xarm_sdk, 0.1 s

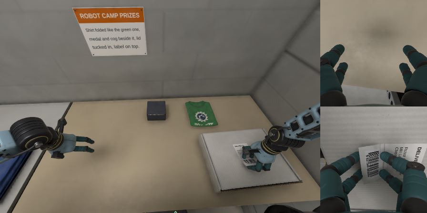R 299 -432 78, -3 0 -100, 100 3 -3, 28, tips 19 -26 131, 19 18 130, -19 18 130, -19 -25 131. L 358 334 166, 21 3 -98, 16 -99 0, 99, tips 19 58 131, 19 -57 132, -19 -58 131, -19 58 131. Base. Head -3 49. Camera 130 -4 678, 66 -3 -75, -5 -100 0
right.set_servo_cartesian([298.9, -431.8, 78.5, -178.1, 0.1, 91.8])
right.set_gripper_position(216)
right.move_thumb(18.7, -26.1, 130.6)
right.move_index(18.6, 18.5, 129.7)
right.move_middle(-18.6, 17.9, 129.7)
right.move_ring(-18.6, -25.0, 130.7)
left.set_servo_cartesian([357.7, 334.5, 165.9, 179.9, -12.3, 9.4])
left.set_gripper_position(752)
left.move_thumb(18.6, 57.6, 130.9)
left.move_index(18.6, -57.5, 131.5)
left.move_middle(-18.6, -58.1, 131.4)
left.move_ring(-18.6, 58.2, 130.9)
base.move(0.0, 0.0, 0.0)
head.move(-3.0, 48.8)

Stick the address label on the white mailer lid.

right.set_servo_cartesian([298.7, -431.7, 76.6, -177.3, 0.1, 91.8])
right.set_gripper_position(236)
right.move_thumb(18.7, -26.4, 131.1)
right.move_index(18.6, 19.9, 130.4)
right.move_middle(-18.6, 20.3, 130.5)
right.move_ring(-18.6, -25.3, 130.8)
left.set_servo_cartesian([357.9, 334.3, 166.0, 179.9, -12.3, 9.4])
left.set_gripper_position(755)
left.move_thumb(18.7, 57.4, 131.0)
left.move_index(18.6, -58.3, 131.8)
left.move_middle(-18.6, -57.4, 130.9)
left.move_ring(-18.6, 57.9, 130.8)
base.move(0.1, 0.0, 0.0)
